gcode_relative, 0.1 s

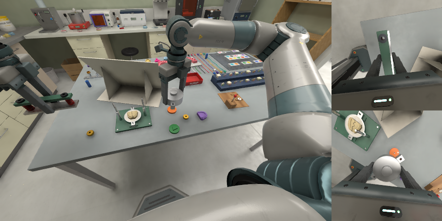R 500 -184 155, 0 1 -100, 38 -92 0, 92. L 550 297 200, 0 0 -100, 100 -8 0, 40. Camera 132 -24 502, 64 -21 -74, -31 -95 0

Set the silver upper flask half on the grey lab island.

T1 G91 G1 X10.7 Y-18.5 Z-9.1 A-0.3 B0.2 C-1.7 S82.5
T2 G91 G1 X0.0 Y0.0 Z0.0 A0.0 B0.0 C0.0 S30.2
